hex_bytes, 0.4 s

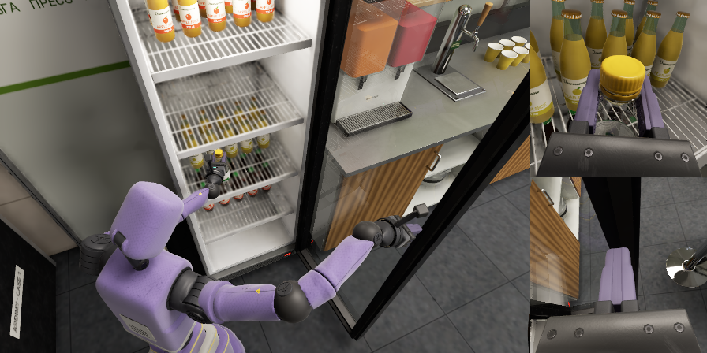R 374 716 428, 85 41 33, 36 0 -93, 0. L -196 952 923, 9 -6 99, 100 0 -9, 30. Camera 1148, -1 76 65, 100 1 0

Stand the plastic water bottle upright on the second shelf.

800800800800800800FE880F7FA7EE800800800FE8
